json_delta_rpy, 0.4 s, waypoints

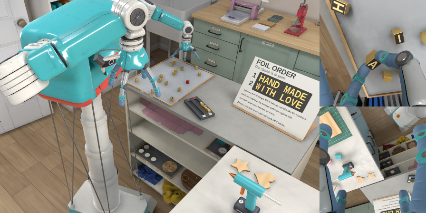R 380 -300 524, 0 0 -100, 0 100 0, 126, tips 0 -73 123, 72 0 123, 0 72 123, -72 0 123. L 230 740 64, 0 0 -100, 21 -98 0, 15, tips 0 14 123, 90 0 113, 0 -14 123, -90 0 114. Base. Camera 699 -923 990, -29 74 -61, 93 36 1

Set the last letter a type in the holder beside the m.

{"right": {"position": {"x": 0.6, "y": -0.4, "z": 0.1}, "rotation": {"roll": 0.0, "pitch": 0.0, "yaw": 0.1}, "ring": {"ring_x": 0.1, "ring_y": 0.0, "ring_z": 0.0}}, "left": {"position": {"x": 39.2, "y": -69.3, "z": 19.9}, "rotation": {"roll": 0.0, "pitch": -0.3, "yaw": 23.8}, "grip": 0.00, "thumb": {"thumb_x": 0.0, "thumb_y": -2.0, "thumb_z": -0.6}, "middle": {"middle_x": 0.0, "middle_y": 4.0, "middle_z": -1.4}, "ring": {"ring_x": -2.0, "ring_y": 0.0, "ring_z": -2.0}}, "base": {"forward": 0.1, "left": 0.1, "turn_left": 0.0}}
